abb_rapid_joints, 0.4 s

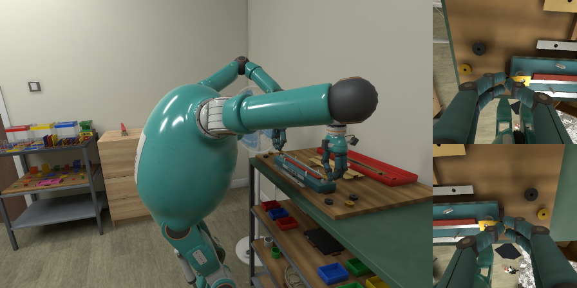R joints 97 83 -80 120 -84 79 -31, 417 -264 927, 0 0 -100, -1 -100 0, 0, tips 0 -8 145, 12 5 146, -12 6 146. L joints 131 53 -115 114 -70 58 -17, 421 103 929, 0 0 -100, -1 -100 0, 0, tips 0 8 145, 12 -6 146, -12 -6 146. Torso joints 449. Base. Camera -149 -908 1280, 24 93 -28, 96 -26 -4
T_ROB_R: MoveAbsJ [96.9,82.7,-80.4,120.2,-83.9,79.0,-30.9], vmax, fine, tool0;
T_ROB_R: g_MoveTo 0.0;
T_ROB_R: Set_thumb [0.0,-8.1,145.1];
T_ROB_R: Set_index [11.5,4.6,146.3];
T_ROB_R: Set_middle [-11.5,6.3,145.8];
T_ROB_L: MoveAbsJ [131.2,53.2,-115.0,114.1,-69.9,57.6,-16.6], vmax, fine, tool0;
T_ROB_L: g_MoveTo 0.0;
T_ROB_L: Set_thumb [0.0,7.5,145.0];
T_ROB_L: Set_index [11.5,-6.3,146.2];
T_ROB_L: Set_middle [-11.5,-6.2,145.7];
Set_torso [448.7];
Set_base [0.0,0.0,0.0];

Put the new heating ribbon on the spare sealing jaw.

T_ROB_R: MoveAbsJ [96.3,82.5,-80.6,120.3,-84.6,78.5,-30.7], vmax, fine, tool0;
T_ROB_R: Set_thumb [0.0,-1.6,142.6];
T_ROB_R: Set_index [11.5,1.0,144.8];
T_ROB_R: Set_middle [-11.5,2.7,144.4];
T_ROB_L: MoveAbsJ [130.6,52.9,-115.3,114.0,-70.7,57.0,-16.2], vmax, fine, tool0;
T_ROB_L: Set_thumb [0.0,-0.8,141.0];
T_ROB_L: Set_index [11.5,-0.5,143.8];
T_ROB_L: Set_middle [-11.5,-2.5,144.2];
Set_base [0.1,0.0,0.0];
